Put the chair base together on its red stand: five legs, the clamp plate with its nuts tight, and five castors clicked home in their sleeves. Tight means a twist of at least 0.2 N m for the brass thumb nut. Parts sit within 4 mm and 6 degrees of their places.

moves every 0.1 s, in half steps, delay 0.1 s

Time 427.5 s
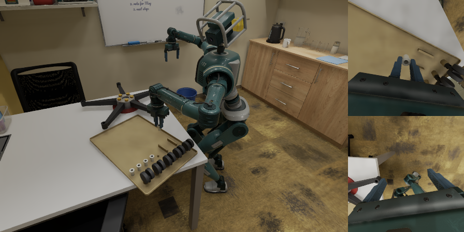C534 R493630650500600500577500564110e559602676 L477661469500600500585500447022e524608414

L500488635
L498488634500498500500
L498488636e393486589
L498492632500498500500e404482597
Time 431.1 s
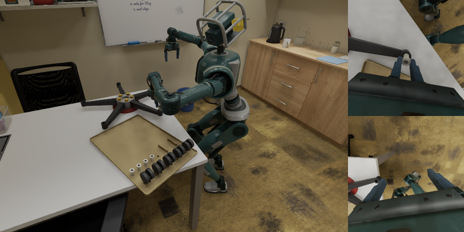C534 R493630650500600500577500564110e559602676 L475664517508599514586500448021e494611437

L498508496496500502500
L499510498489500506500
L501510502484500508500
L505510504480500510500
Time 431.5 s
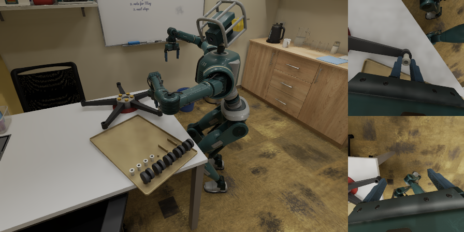C534 R493630650500600500577500564110e559602676 L474665517505600508586500448021e492611439

L505510504482500509500e480486526
L505510504489500506500
hold
hold
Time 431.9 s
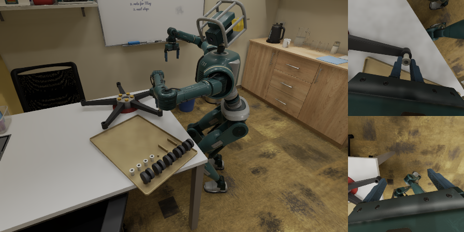C534 R493630650500600500577500564110e559602676 L475665517499600500586501448021e490608443

hold
L500500500510500493500
L497494499519500488500
L497494499520500487500
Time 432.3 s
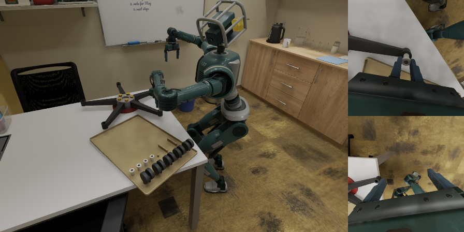C534 R493630650500600500577500564110e559602676 L475664517504600507586500448021e492609440

L497498499514500493500
L497502499507500496500
L498504496
L498506496
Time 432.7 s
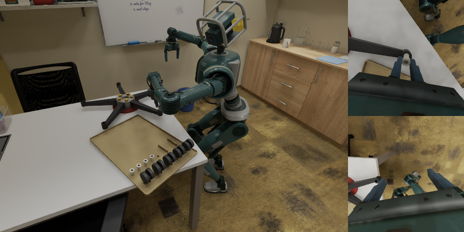C534 R493630650500600500577500564110e559602676 L474664517508599513586500448021e494611438

L496506497496500502500
L498506501491500505500
L502508504485498510500
L503506505483498511500
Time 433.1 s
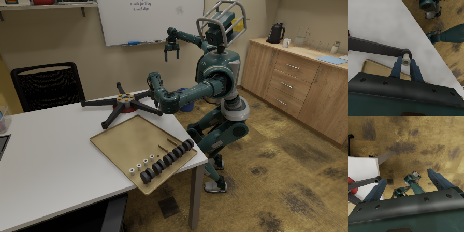C534 R493630650500600500577500564110e559602676 L474665517505600507586500449021e492610440

L503506505485500510500
L500506504489502506500
L500504504496500502500
hold
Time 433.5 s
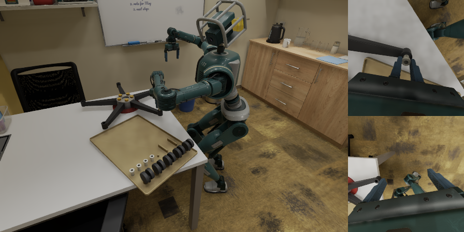C534 R493630650500600500577500564110e559602676 L475666517500600499586500448021e489609444

hold
L501510502
L500520500
L500526500
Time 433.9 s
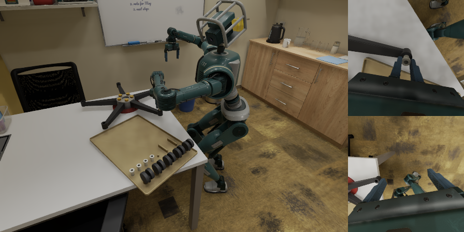C534 R493630650500600500577500564110e559602676 L475668518500600500586500449022e489610443

L500526500
L500516500
hold
hold
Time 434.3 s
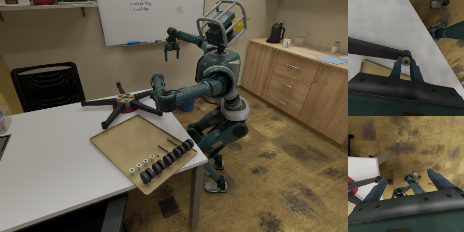C534 R493630650500600500577500564110e559602676 L475670518500600500586500449021e490611443

L500500500
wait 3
L500500500
hold
hold
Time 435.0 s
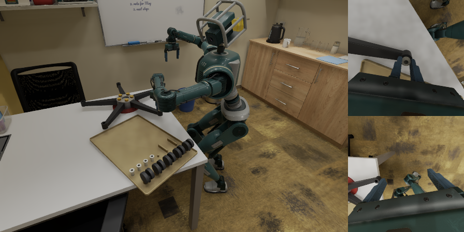C534 R493630650500600500577500564110e559602676 L475670518500600500586500449021e489611443

hold
L500502500500500500511
hold
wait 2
L498500501
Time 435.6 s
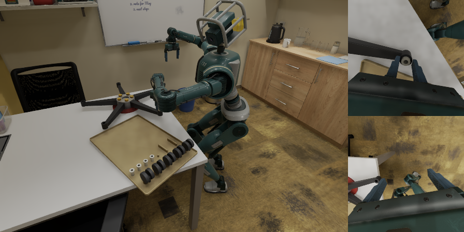C534 R493630650500600500577500564110e559602676 L475670518500600500586500449032e489611443

L498494501
L499482498500498500500
L503462494500490500500
L510450484500474500500
L516456467500448500500
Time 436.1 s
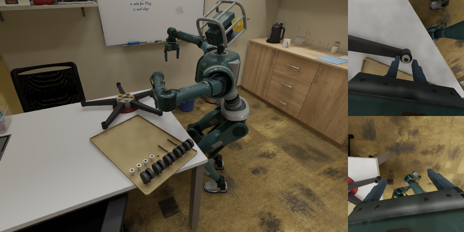C534 R493630650500600500577500564110e559602676 L475664517500600500588500453032e490608442

L523472452500424500504
L528486441500406500500
L529494435500398500500e553496441
L531496434500396500500e559494440
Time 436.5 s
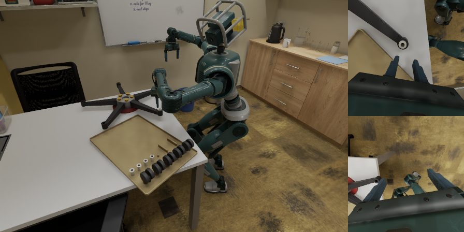C534 R493630650500600500577500564110e559602676 L480659506499600500600500509036e499607431

L531494434499394498505e563494443
L531494434501394497500
L531496434499394498503
L531496434500394500500
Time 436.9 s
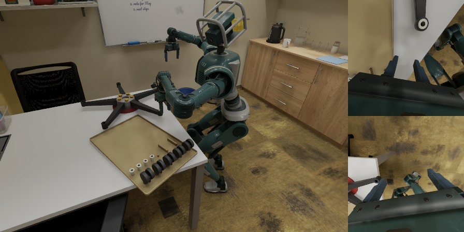C534 R493630650500600500577500564110e559602676 L487658490500600500559500581044e513607419

L531496434499394498500
L531494434499394498500
L529494435499396498505
L531494434500396500500
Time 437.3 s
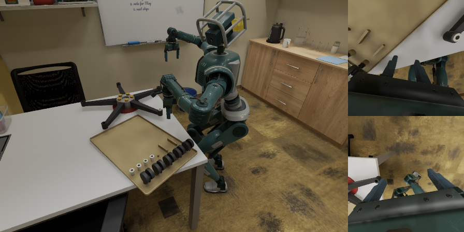C534 R493630650500600500577500564110e559602676 L493657478500600500496500600049e531608411

L531496434500394500500
L531496434500394500500
L529496435501394497500
L531494434501396497500
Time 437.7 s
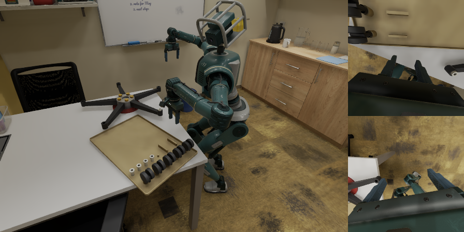C534 R493630650500600500577500564110e559602676 L499656464499600500428499569049e551609407

Re498500501 L531494434499396498503e589512501
L531494434499394498500e584514506
L529496435500394500500e583512513
L531498434499396498500e574508516
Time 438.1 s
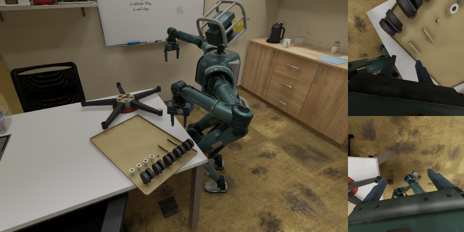C534 R493630650500600500577500564110e559602676 L505654450500600501400500499052e570611409

L529500438499400498500e567506517
L524514447499414498500e554502517
L517522459500434500500e544500515
L512526476500462500500
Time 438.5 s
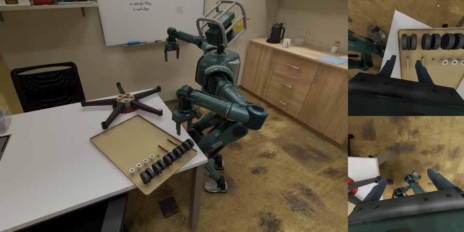C534 R493630650500600500577500564110e559602676 L511656438500600500422500437052e582612412

L505522488500484500500
L501514497
hold
hold
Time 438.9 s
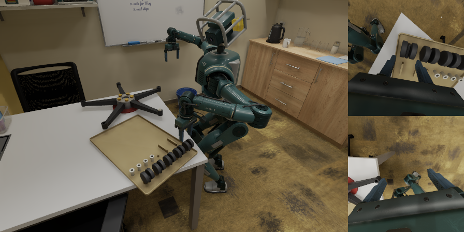C534 R493630650500600500577500564110e559602676 L512660436500600500430500428052e584612413

hold
hold
L499516498
L500534496
L501544497
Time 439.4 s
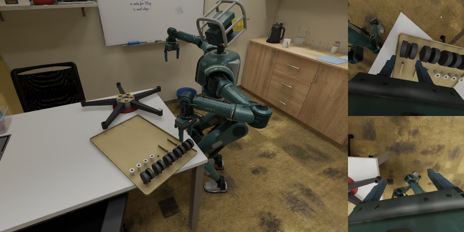C534 R493630650500600500577500564110e559602676 L512662436500600500430500429052e584611413

L502542499
L500540500e500500500
L500536500e500504500
L500522500
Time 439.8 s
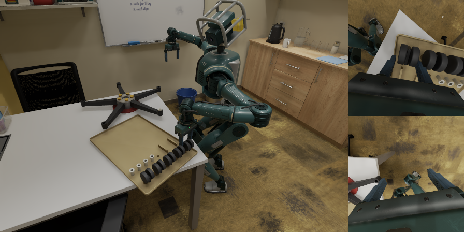C534 R493630650500600500577500564110e559603676 L512671436500600500430500429052e584611413

hold
hold
L500500500500500500483
hold
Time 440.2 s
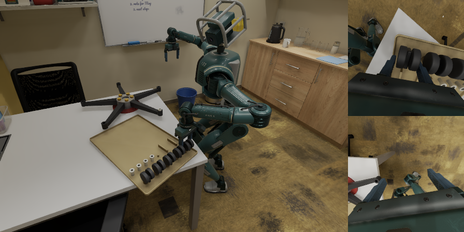C534 R493630650500600500577500564110e559602676 L512672436500600500430500429052e584611413

hold
hold
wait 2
L500488500500500500490
L501472502
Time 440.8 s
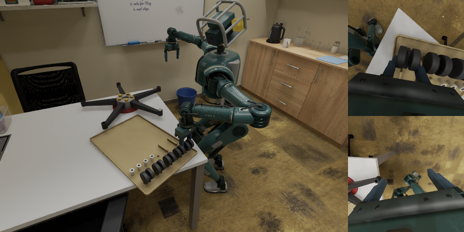C534 R493630650500600500577500564110e559602676 L512672435500600500430500429043e584611413

L497448506500504500500
L490436516500514500500
L477440546500536500500e452504482
L464452570499560498500e412502474
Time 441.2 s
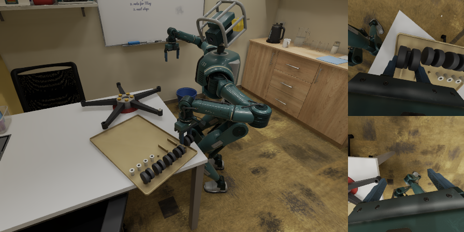C534 R493630650500600500577500564110e559602676 L511662438500600500425500434043e580611412

L449468596497580499500e374494471
L441480612497592499500e345488479
L438484620498600501500
L437484618498600501500
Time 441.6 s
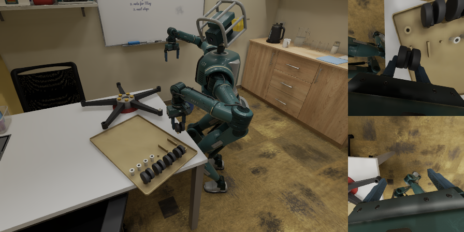C534 R493630650500600500577500564110e559602676 L499655462500600498400500497043e549609408

L436484619498600501500
L437486621498600501500
L435486622501600502500
L435486622501600502500e365480588
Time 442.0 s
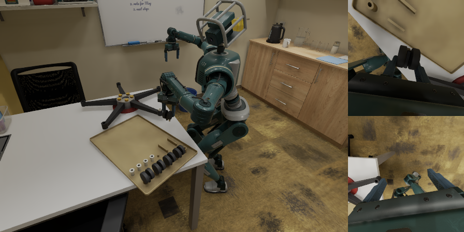C534 R493630650500600500577500564110e559602676 L487652484499600497418501557043e515605419

L435486622499600503500
L437488618500598504500
L444502601502584504500
L455516578501566502500
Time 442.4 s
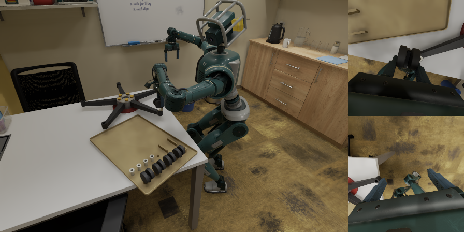C534 R493630650500600500577500564110e559602676 L475650509496600499475500597043e493603438

L472524546501540502500
L486524521501516502500
L495514503501504502500
L497506499
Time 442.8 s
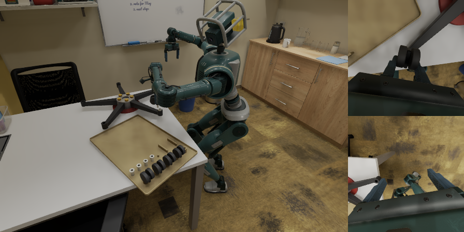C534 R493630650500600500577500564110e559602676 L470655518495600500499500600043e489605444

hold
hold
hold
hold
L514504502499500503500
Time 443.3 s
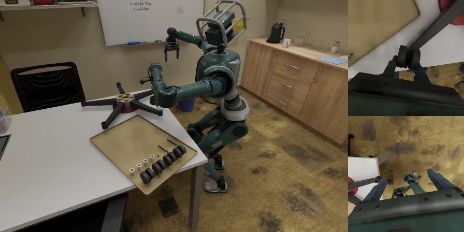C534 R493630650500600500577500564110e559602676 L470655518495600500500500600043e489605444

L528508501498500505500e503494494
L523512501
L509512500501500502500
L502516499
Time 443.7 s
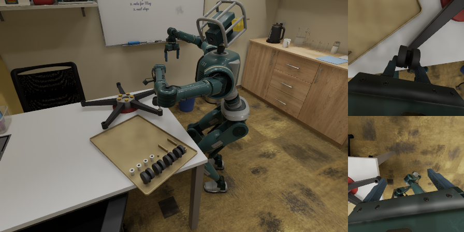C534 R493630650500600500577500564110e559602676 L474657518492600500500500600043e490605443

L500514500
L500510500
hold
hold
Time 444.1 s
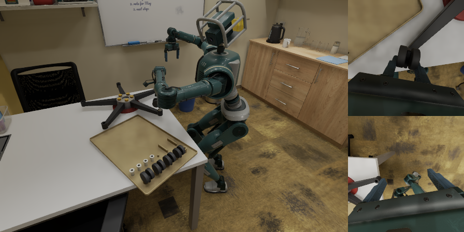C534 R493630650500600500577500564110e559602676 L474659518492600500500500600043e490606443

hold
L500512500
L500524500
L500524500
L498516501
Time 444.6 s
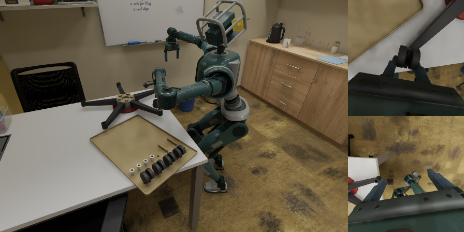C534 R493630650500600500577500564110e559602676 L474662518492600500500500600043e490608443

L498518501
L498522501
L497522499
L497526499
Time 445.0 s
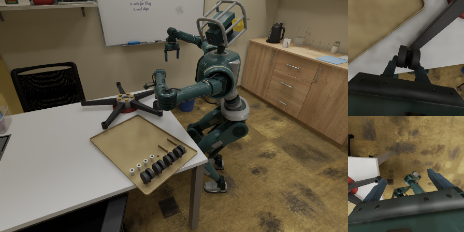C534 R493630650500600500577500564110e559602676 L474664518492600500500500600043e490609443

hold
hold
L496516500
L496508500
L496500502
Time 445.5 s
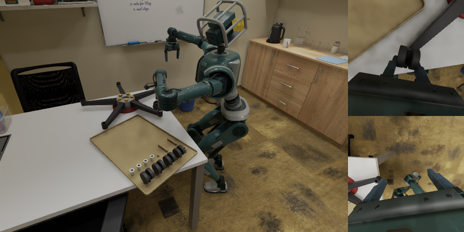C534 R493630650500600500577500564110e559602676 L474664518491600501500499600043e490609442

L496492502
L496486502
L498486501
L498488501
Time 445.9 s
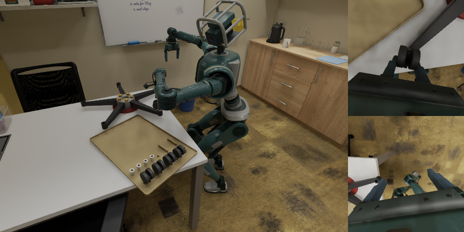C534 R493630650500600500577500564110e559602676 L474662518492600500500500600043e490608443

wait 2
L498496501500498500500
L499498503
L502500508500496500500
L507498517500492500500
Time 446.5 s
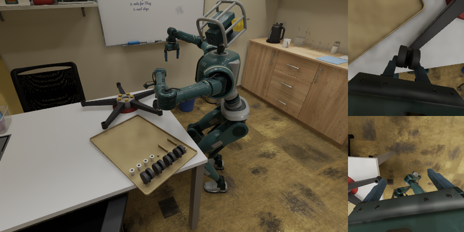C534 R493630650500600500577500564110e559602676 L474662518492600500500500600043e489608443

L515498533500484500500
L523498549500478500500
L527496569500470500500e465492568
L527496583500466500500e462490587
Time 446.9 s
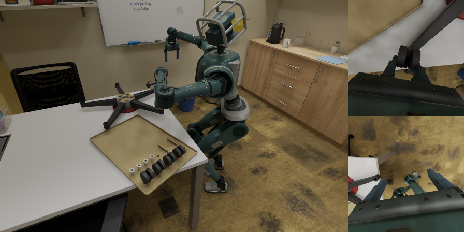C534 R493630650500600500577500564110e559602676 L479662527492600499486500599043e485608452

L526498593500462500500e463492603
L519498594500462500500
L512498579500468500500
L506498564498476501500
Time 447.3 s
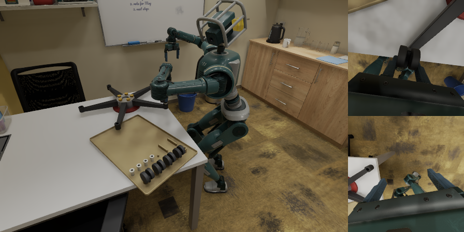C534 R493630650500600500577500564110e559602676 L485662544493600497462500593043e479607471

L501496545498482501500
L498498530500488500500
hold
L495496503
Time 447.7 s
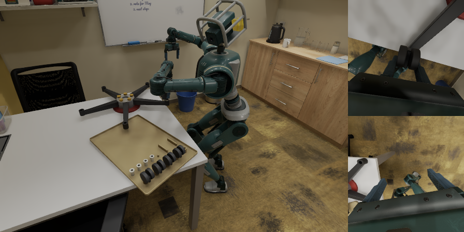C534 R493630650500600500577500564110e559602676 L485662551493600496454500589043e478608478

L495496494498502501500
L494496489498504501500
L494498488500504500500
L494498488498504501500
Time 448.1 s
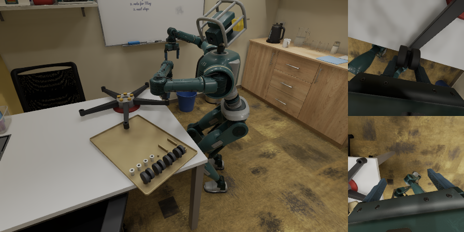C534 R493630650500600500577500564110e559602676 L485662549493600497456500590043e478608476

hold
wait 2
L500500500500500500500
hold
hold
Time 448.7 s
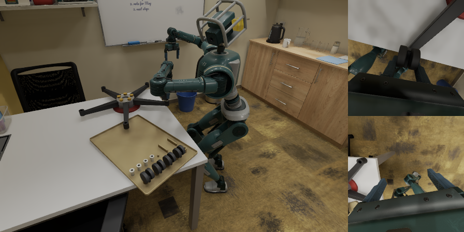C534 R493630650500600500577500564110e559602676 L485662549493600497457500590043e478608475

hold
L500500500500500500513
hold
hold
hold
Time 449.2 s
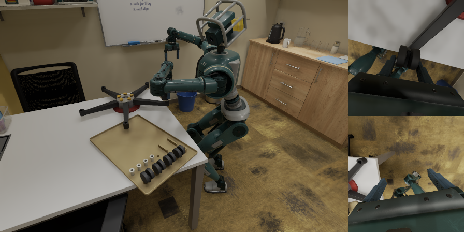C534 R493630650500600500577500564110e559602676 L485662549493600497457500590056e478608475

L500498500
L497488499
L496472497
L497450495
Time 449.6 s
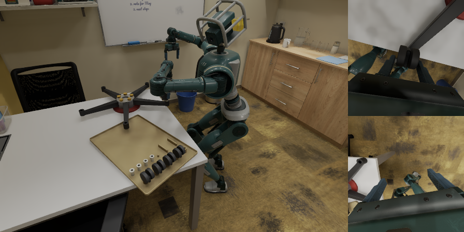C534 R493630650500600500577500564110e559602676 L485658548493600497457500590056e478606475

L499430494
L498430474500494500500
L496444444499486498496
L491470408501478497500
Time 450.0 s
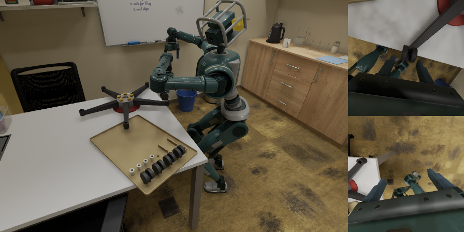C534 R493630650500600500577500564110e559602676 L484646542493600496453500588055e479600470

L487494380501472497493
L486514365501468497500
L486524361501466497496e570520365
L486528361501466497500e583520374
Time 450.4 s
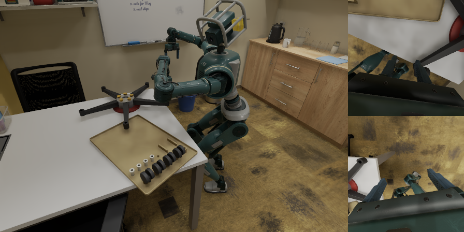C534 R493630650500600500577500564110e559602676 L481647516496600497435500576044e490603443

L486530361501466497496e597518382
L486530361502466499500
L486530361502466499495
L487530362502468499500
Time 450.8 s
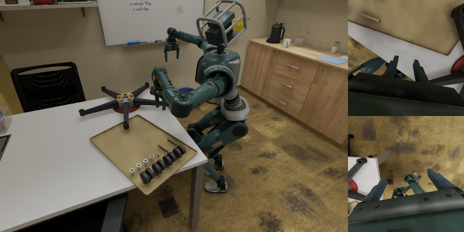C534 R493630650500600500577500564110e559602676 L477654487497600497418500558035e512607421

L485530363502466499500
L484530362502466499500
L484530362502466499500
L484530362502466499500
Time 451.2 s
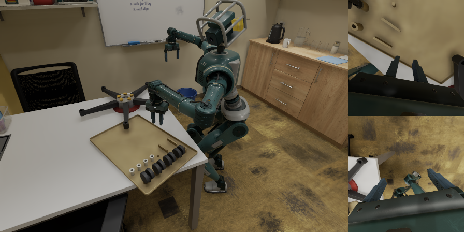C534 R493630650500600500577500564110e559602676 L474660458499600499407500536035e533609411

L484530362502468499500
L486538365500468500500
L486546372500468500500
L488544398500476500500
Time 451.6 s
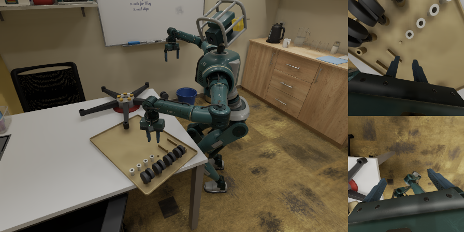C534 R493630650500600500577500564110e559602676 L471668430500600500401500513035e543608408

L491536430500484500500
L496522466500492500500
hold
hold
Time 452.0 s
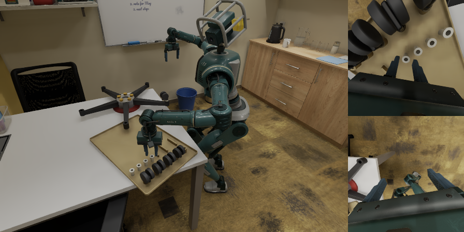C534 R493630650500600500577500564110e559602676 L470673420501600500400501506035e544608408

hold
L498500501
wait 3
L500510504
L499520507
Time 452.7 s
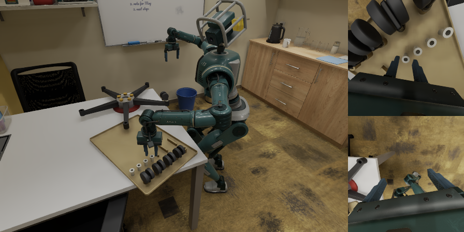C534 R493630650500600500577500564110e559602676 L470673420500600500400500506035e544609408

L500526504
L500522500
L500514500
hold
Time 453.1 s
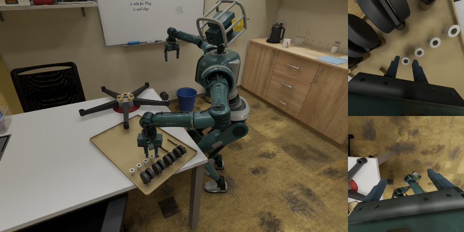C534 R493630650500600500577500564110e559602676 L470678421501600500400501506035e543609408

hold
L500500500500498500481
hold
hold
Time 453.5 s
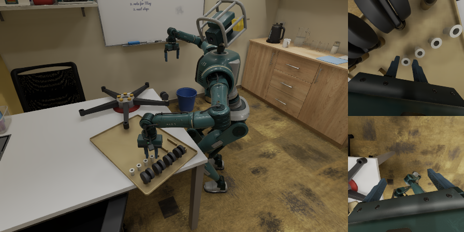C534 R493630650500600500577500564110e559602676 L470678421501600500400501505025e543609408

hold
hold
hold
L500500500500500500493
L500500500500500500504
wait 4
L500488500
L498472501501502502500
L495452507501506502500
